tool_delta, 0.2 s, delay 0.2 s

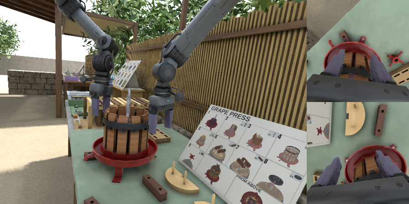R 47 211 641, 4 100 1, -65 4 -76, 83. L -214 197 749, -1 100 0, 38 0 93, 60. Base. Camera 396, 2 18 98, 100 -9 0

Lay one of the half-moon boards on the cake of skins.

R534509521506499583510 L501500497500499500500
